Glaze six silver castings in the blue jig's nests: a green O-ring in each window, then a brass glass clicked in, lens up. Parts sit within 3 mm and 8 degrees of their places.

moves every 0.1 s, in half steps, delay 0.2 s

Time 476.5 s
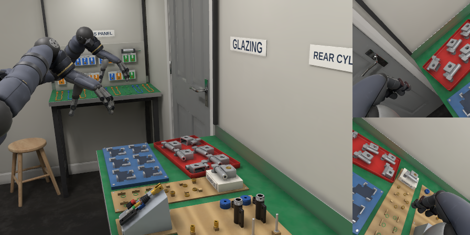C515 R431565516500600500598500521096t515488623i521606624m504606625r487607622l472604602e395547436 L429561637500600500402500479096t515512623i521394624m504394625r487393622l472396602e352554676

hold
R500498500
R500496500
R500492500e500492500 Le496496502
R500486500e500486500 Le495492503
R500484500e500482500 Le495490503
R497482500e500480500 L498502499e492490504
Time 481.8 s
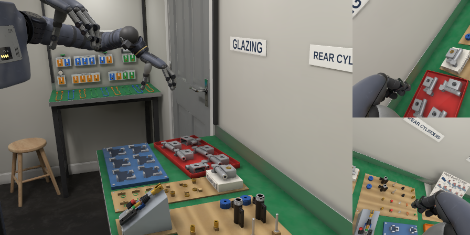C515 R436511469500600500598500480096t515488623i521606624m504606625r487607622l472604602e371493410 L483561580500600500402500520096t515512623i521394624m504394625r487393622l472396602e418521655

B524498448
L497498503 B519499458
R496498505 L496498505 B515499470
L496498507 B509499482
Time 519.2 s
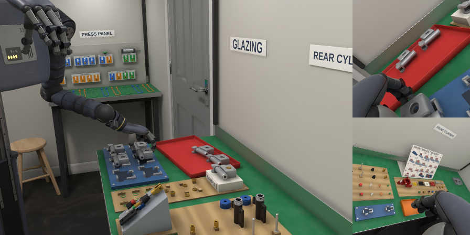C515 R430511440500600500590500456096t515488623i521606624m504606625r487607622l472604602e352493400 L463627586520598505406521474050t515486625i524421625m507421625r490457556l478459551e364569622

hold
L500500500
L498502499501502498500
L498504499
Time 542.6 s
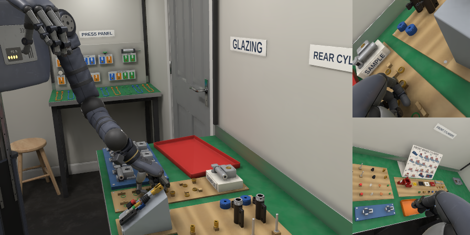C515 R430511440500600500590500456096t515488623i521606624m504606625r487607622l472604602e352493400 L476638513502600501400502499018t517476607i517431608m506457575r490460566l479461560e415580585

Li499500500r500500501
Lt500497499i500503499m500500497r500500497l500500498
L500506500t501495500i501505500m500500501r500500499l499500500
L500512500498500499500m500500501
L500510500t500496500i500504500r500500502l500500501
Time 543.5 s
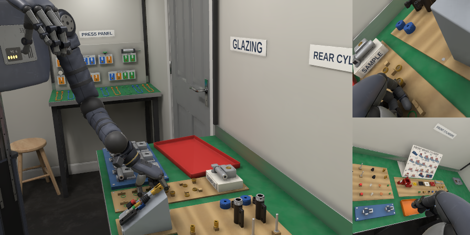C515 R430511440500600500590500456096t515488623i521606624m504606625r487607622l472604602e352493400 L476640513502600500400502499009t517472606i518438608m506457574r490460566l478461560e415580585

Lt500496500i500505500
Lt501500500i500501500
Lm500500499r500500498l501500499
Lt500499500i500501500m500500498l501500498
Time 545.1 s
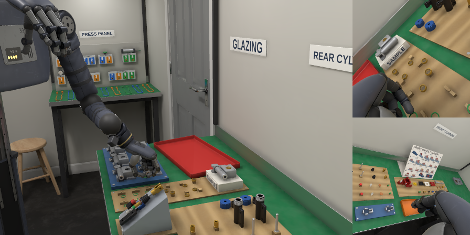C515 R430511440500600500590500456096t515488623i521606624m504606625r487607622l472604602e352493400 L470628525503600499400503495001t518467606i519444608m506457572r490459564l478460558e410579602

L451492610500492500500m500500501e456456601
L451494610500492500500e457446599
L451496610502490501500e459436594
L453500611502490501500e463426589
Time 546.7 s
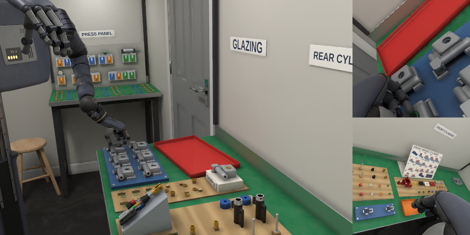C515 R430511440500600500590500456096t515488623i521606624m504606625r487607622l472604602e352493400 L434629608502600500404502474002t518467607i518443609m506457573r490459565l479461559e385530660

L500500500
L503502503502500501500
L506504505
L505506504
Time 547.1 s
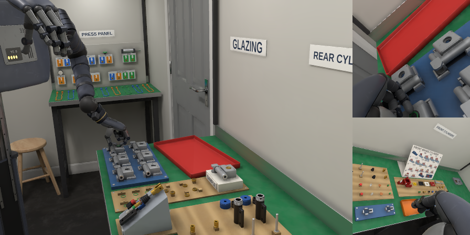C515 R430511440500600500590500456096t515488623i521606624m504606625r487607622l472604602e352493400 L434629608502600500404502473002t518467607i518443609m506457573r490459565l479461559e384531660

L502506501
hold
L497502500
hold
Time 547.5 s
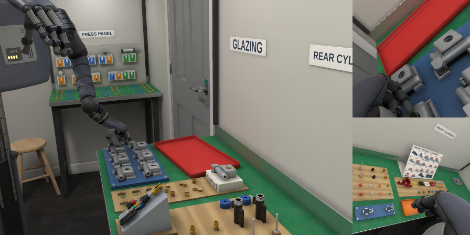C515 R430511440500600500590500456096t515488623i521606624m504606625r487607622l472604602e352493400 L435630609502600501404502473002t518468607i518443608m506457573r490459565l479461559e385531659

hold
L497504500t499499499i500502499
Lt500499500i500501500
Lt500501500i500499500
L499502502t500503500i500498500
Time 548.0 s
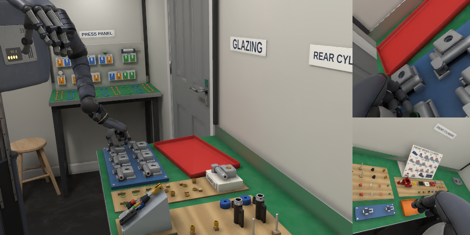C515 R430511440500600500590500456096t515488623i521606624m504606625r487607622l472604602e352493400 L434630609502600501404502473003t518468607i518443608m506457573r490459565l479461559e385531659

L499496502t500505501i499496500
L499490502t500505501i499495501e512488505
Lt499509501i499490500m500500501r500500501e512490505
Lt499508500l500500501
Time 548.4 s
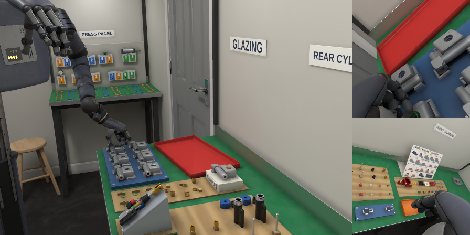C515 R430511440500600500590500456096t515488623i521606624m504606625r487607622l472604602e352493400 L434630609502600501404502473006t518470607i518441608m506457573r490459565l479461559e385531660

Lt499507499
Lt499503498
Lt499501498m500500501
Lt500499499
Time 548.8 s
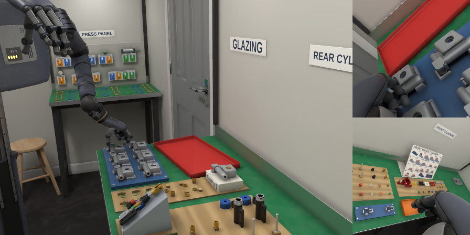C515 R430511440500600500590500456096t515488623i521606624m504606625r487607622l472604602e352493400 L434629609502600501404502473020t517480607i517432608m506457573r490459566l479461559e387530660

Lt501498499
hold
Lt500498500
L503500500499502504500
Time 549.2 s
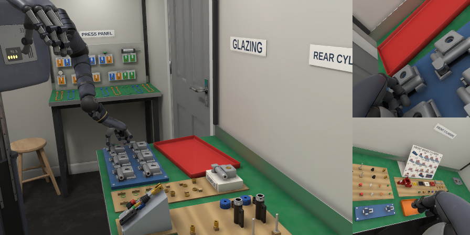C515 R430511440500600500590500456096t515488623i521606624m504606625r487607622l472604602e352493400 L434629609502600501404502473021t517480606i517431608m506457574r490459566l479461559e387530660

L506502499496502515500t500498500
L510506500494500523500t500498500
L513508503493500528500t500499501
L513506503493500528500
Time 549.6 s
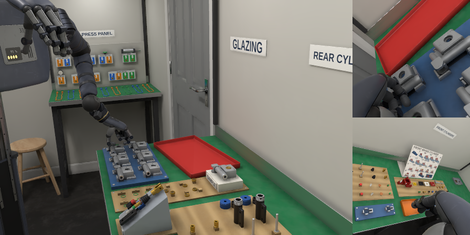C515 R430511440500600500590500456096t515488623i521606624m504606625r487607622l472604602e352493400 L434629609499600500404499473019t517478606i517431608m506457574r490459566l479461559e390528661

L510504500493500521500
L506506499494500516500
L502510501495500519500
L502510501496500515500t500499500
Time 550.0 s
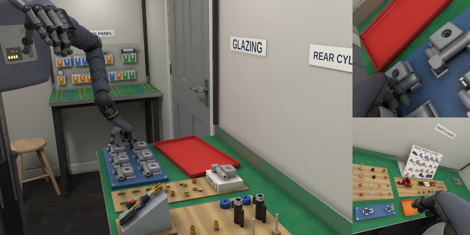C515 R430511440500600500590500456096t515488623i521606624m504606625r487607622l472604602e352493400 L437630609478597494406477474017t517476606i517431608m506457574r490459566l479461559e403523661

L503504500499500507500t500498500
L501502498
L501500493
L500500490500500497500
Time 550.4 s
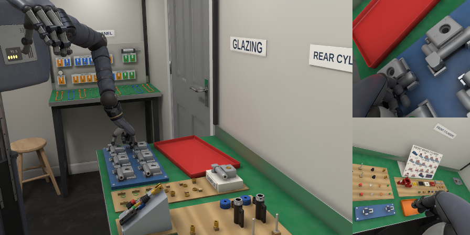C515 R430511440500600500590500456096t515488623i521606624m504606625r487607622l472604602e352493400 L437632609469595491409468475017t517476606i517432608m506457574r490459566l479461559e408521661

L502498488502500488500
L498492490505500481500t501500500
L492486494507500472500
L487484500509500466500e432522501
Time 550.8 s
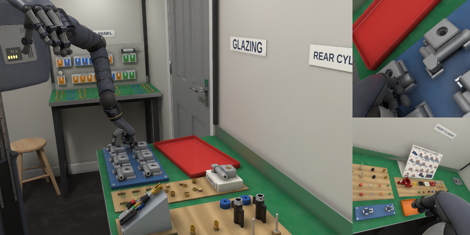C515 R430511440500600500590500456096t515488623i521606624m504606625r487607622l472604602e352493400 L437632607472596492408471474015t515474606i517432608m506457574r490459566l479461559e406524661

L478484508510500462500
L477490509507500469500
L488496505504500485500
hold
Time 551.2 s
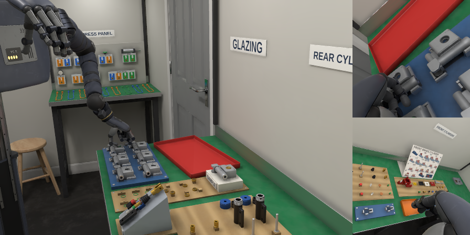C515 R430511440500600500590500456096t515488623i521606624m504606625r487607622l472604602e352493400 L435629608495600499404495474015t517474606i517432608m506457574r490459566l479461559e391528661

hold
hold
hold
L522494502502498488500
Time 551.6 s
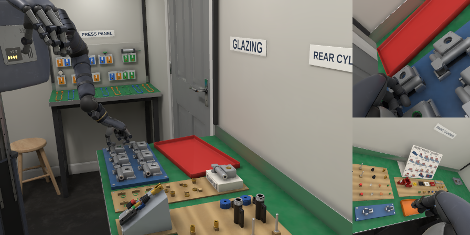C515 R430511440500600500590500456096t515488623i521606624m504606625r487607622l472604602e352493400 L434628609502600501404502474015t517474606i517432608m506457574r490459566l479461559e386529660

L542490503505498478500
L532496503505500481500
L510504500504500485500
L501506498
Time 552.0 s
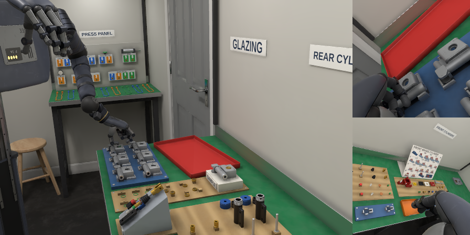C515 R430511440500600500590500456096t515488623i521606624m504606625r487607622l472604602e352493400 L439627609510599503404510473015t517474606i517432608m506457574r490459566l479461559e384532659

L500506500
L502506501
L502506501
L500504500
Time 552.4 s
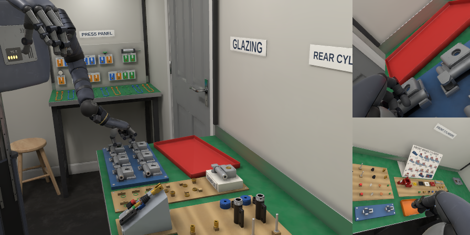C515 R430511440500600500590500456096t515488623i521606624m504606625r487607622l472604602e352493400 L441628609516599504405517473015t517474606i517432608m506457574r490459566l479461559e381535657

L498504499
L497504500
L496504502
L496504502e503500500
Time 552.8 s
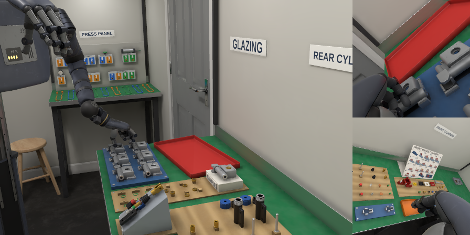C515 R430511440500600500590500456096t515488623i521606624m504606625r487607622l472604602e352493400 L441629609516599504405517473015t517474606i517432608m506457574r490459566l479461559e381536657

L497506500e503502500
Le500504497
L499504502t500502501
L499498502499500504500
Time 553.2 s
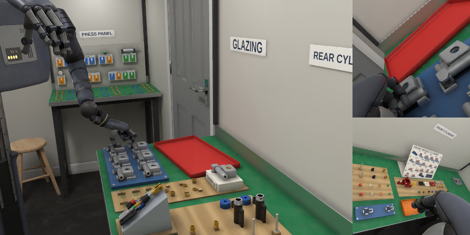C515 R430511440500600500590500456096t515488623i521606624m504606625r487607622l472604602e352493400 L440629609516599504405517473014t517473606i517432608m506457574r490459566l479461559e382535657

L496492502497500510500
L477492497494500516500
L461496491493500521500
L471498494496500515500t500499500
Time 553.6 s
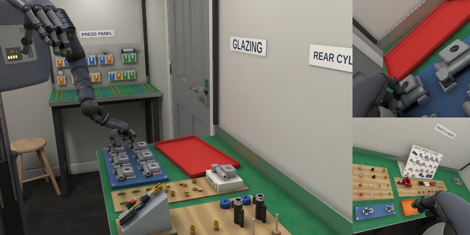C515 R430511440500600500590500456096t515488623i521606624m504606625r487607622l472604602e352493400 L440629609512599503404512473016t517475606i517432608m506457574r490459566l479461559e384533658

hold
hold
hold
hold
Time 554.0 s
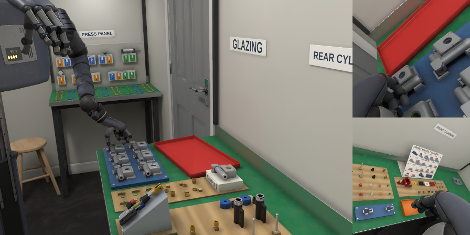C515 R430511440500600500590500456096t515488623i521606624m504606625r487607622l472604602e352493400 L434628608502600500404502473015t517475607i517432608m506457574r490459566l479461559e385530660

hold
L502488488
L504476473
L510476444500502500500e510532488
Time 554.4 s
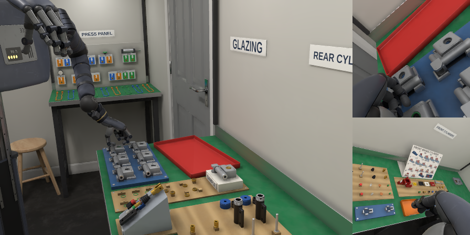C515 R430511440500600500590500456096t515488623i521606624m504606625r487607622l472604602e352493400 L434628608502600500404502473015t517474607i517432608m506457574r490459566l479461559e385530660

L514482416500504500500
L518486399502504501500
L520490390502504501500
L520494387500504500500e504604426
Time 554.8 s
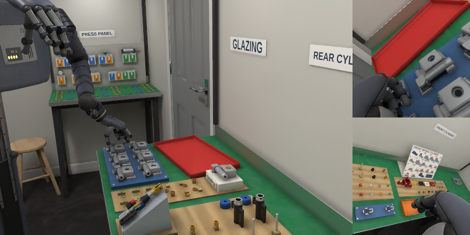C515 R430511440500600500590500456096t515488623i521606624m504606625r487607622l472604602e352493400 L436623594502600500403502474015t517474607i517432608m506457574r490459566l479461559e386537657

L522498388500506500500
L522500388500506500500
L522502388498504499500
L522506388498504499500e520570400
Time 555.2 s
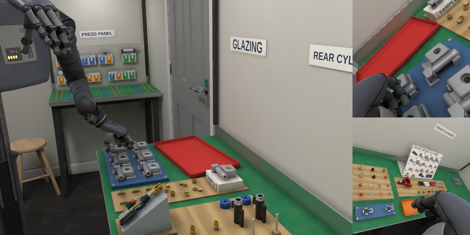C515 R430511440500600500590500456096t515488623i521606624m504606625r487607622l472604602e352493400 L441622569502600501402502478015t517474607i517432608m506457574r490459566l479461559e387560641

L519508389500506500500e527558398
L520512390e527548398
L520516390499504502500
L521524393499504502500
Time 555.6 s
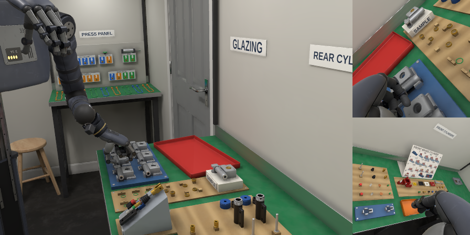C515 R430511440500600500590500456096t515488623i521606624m504606625r487607622l472604602e352493400 L446624544502600501402502481015t517474607i517432608m506457574r490459566l479461559e391576618

L518532399498504499500
L515540419498504499500
L511544442
L505542468500502500500
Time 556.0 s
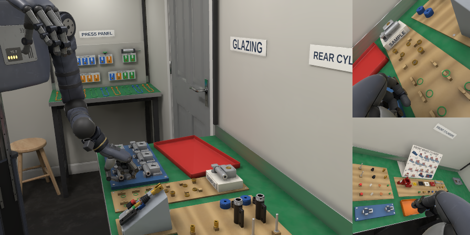C515 R430511440500600500590500456096t515488623i521606624m504606625r487607622l472604602e352493400 L450630520502600501401502484015t517474607i517432608m506457574r490459566l479461559e396583595

L502532488
L501516498
hold
hold
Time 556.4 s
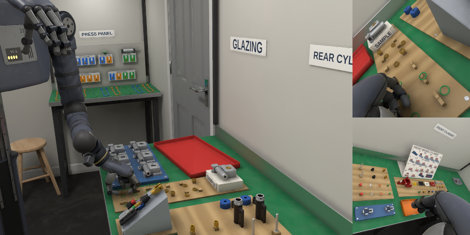C515 R430511440500600500590500456096t515488623i521606624m504606625r487607622l472604602e352493400 L451638514502600501401502486015t517474607i517432608m506457574r490459566l479461559e397584586

L499508502498500499500t500496500i500505500e505498507
L499514502
L500512503t500496500i500505500
L499506502i501505500
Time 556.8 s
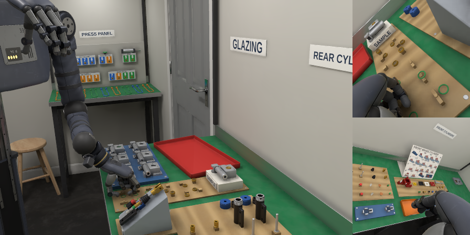C515 R430511440500600500590500456096t515488623i521606624m504606625r487607622l472604602e352493400 L451639514502600500401502486014t517473607i517432608m506457574r490459566l479461559e398584587

L499506502i500505500
Lt500498500i500505500
Lt500497500i500505500
Lt500496500i500505500
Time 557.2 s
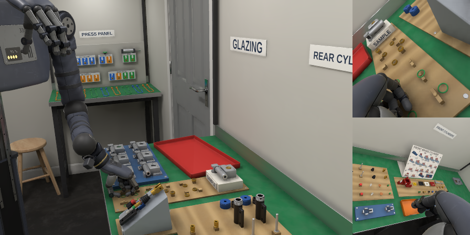C515 R430511440500600500590500456096t515488623i521606624m504606625r487607622l472604602e352493400 L451640514503600500401503486006t517469606i518440608m506457574r490459566l479461559e398583587

Lt500501500i500501500
Lt500501500m500500498r500500499l500500499
Lt500499500i500501500r500500498l500500498
Lm500500497
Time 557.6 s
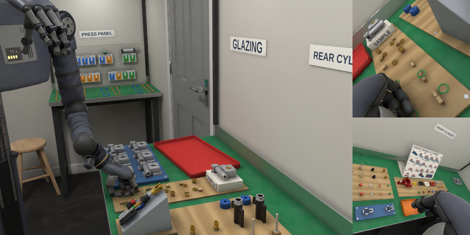C515 R430511440500600500590500456096t515488623i521606624m504606625r487607622l472604602e352493400 L451640514503600500401503485002t517467606i519443607m506457574r490459566l479461559e398584587

Lr500500498
L499498502
L499490502
L499472504i500501500
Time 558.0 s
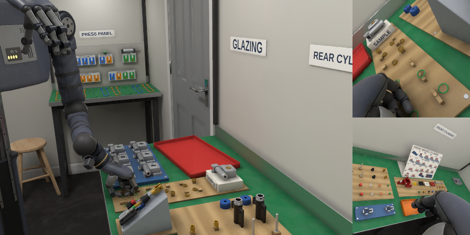C515 R430511440500600500590500456096t515488623i521606624m504606625r487607622l472604602e352493400 L451640514503600500401503485001t517466606i519443607m507457571r490459564l479461558e398584587

L500458516e505498519
L502452548500498500500r500500501e512494551
L505452582m500500501e508488579
L506462603499496502500e498482594
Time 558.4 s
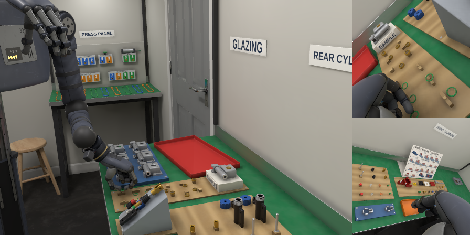C515 R430511440500600500590500456096t515488623i521606624m504606625r487607622l472604602e352493400 L451633517503600500401502485001t517466606i519444608m507457571r490459563l479461557e398583589

L507474612e492474602
L507482614500496500500e490464603
L507486614501494498500l500500501e490456603
L507492617500494500500e492446602
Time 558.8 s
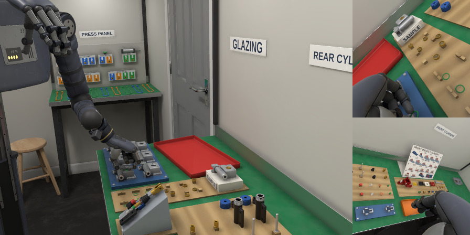C515 R430511440500600500590500456096t515488623i521606624m504606625r487607622l472604602e352493400 L453625540502600499401502483001t517466606i519444608m507457572r490460564l479461558e398579609

L507496617502496501500e493436600
L507498617500496500500e494426596
L507498617500494500500e496418590
L507502617e498412581
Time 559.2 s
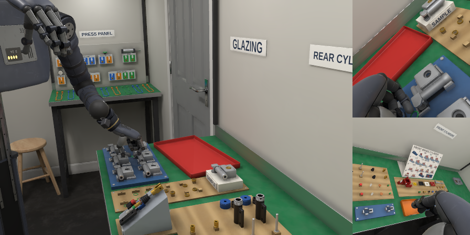C515 R430511440500600500590500456096t515488623i521606624m504606625r487607622l472604602e352493400 L454624566502600500402502479001t517466606i519444608m507457572r490459564l478461558e396567632

L507504614501496498500e503408572
L507508614501494498500
L507510612e515406551
L506512600502496501500e521418538
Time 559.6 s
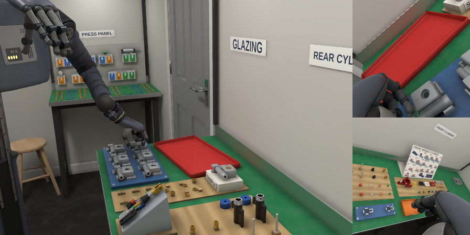C515 R430511440500600500590500456096t515488623i521606624m504606625r487607622l472604602e352493400 L456624592503600500403502476001t517466606i519444608m507457572r490459564l478461558e396548651

L505514582e509442523
L503518557500498500500e500474510
L502518533
L500510513
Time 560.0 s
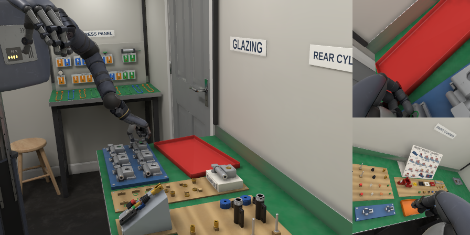C515 R430511440500600500590500456096t515488623i521606624m504606625r487607622l472604602e352493400 L457627612502600500404502474001t517466606i519444608m507457572r490459564l478461558e399530660

L500502503
hold
hold
L503502503
L503504505503498500500
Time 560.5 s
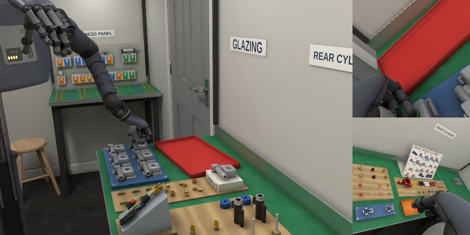C515 R430511440500600500590500456096t515488623i521606624m504606625r487607622l472604602e352493400 L457629615502600500404502473001t517466606i519444608m507457572r490459564l478461558e398529660

L502504504
L500504500
hold
hold
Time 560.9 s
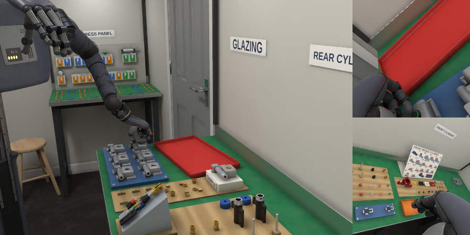C515 R430511440500600500590500456096t515488623i521606624m504606625r487607622l472604602e352493400 L458630616502600501404502472001t517466606i519444608m507457572r490459564l478461558e398530660

hold
L499502502497502500500t500502500i499497500m500499501r500500501
Lt500505500i499492500m500499502r500500502l501500501
L499498502t500508501i499488501
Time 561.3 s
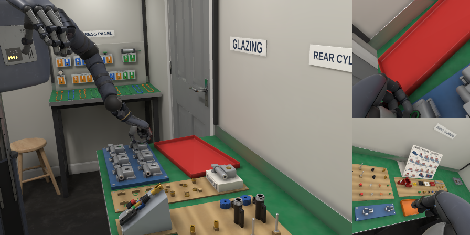C515 R430511440500600500590500456096t515488623i521606624m504606625r487607622l472604602e352493400 L458630616502600501404502473001t517466606i519444608m507457572r490459564l478461558e398530660

L500492500t500507501i499489500
L501488498i499494500
Lt500501500i499499500
hold
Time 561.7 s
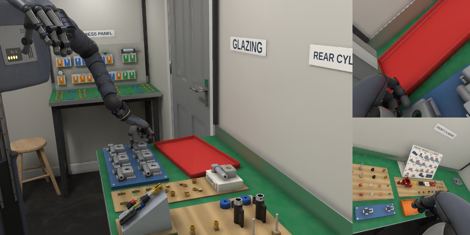C515 R430511440500600500590500456096t515488623i521606624m504606625r487607622l472604602e352493400 L458629616502600500404502473015t517474607i518432608m507456574r490459566l479461559e398529660

hold
L500488487
L500476469
L499476435
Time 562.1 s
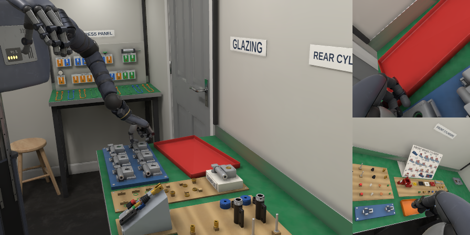C515 R430511440500600500590500456096t515488623i521606624m504606625r487607622l472604602e352493400 L458628616502600500404502473015t517474607i517432608m507456574r490459566l479461559e398528660

L498482405500502500500e509560474
L499488388500504500500
L498492382500504500500
L498494379500504500500
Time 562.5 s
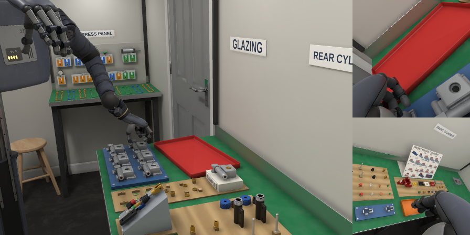C515 R430511440500600500590500456096t515488623i521606624m504606625r487607622l472604602e352493400 L457624602502600500404502474015t517474607i517432608m507456574r490459566l479461559e399535658

L498494379500504500500e506598420
L500498381500504500500
L500500381500504500500
L498502379499504502500
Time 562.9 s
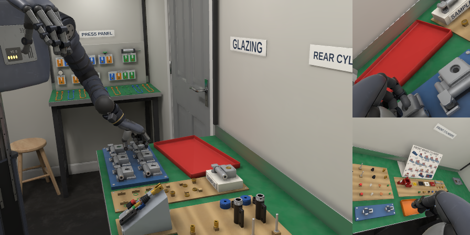C515 R430511440500600500590500456096t515488623i521606624m504606625r487607622l472604602e352493400 L457622573502600501403502477015t517474607i517432608m507456574r490459566l479461559e399558643

L498504379499506502500e518562396
L498508382e519550394
L498510382500504500500e516540392
L498512382500504500500e515532391
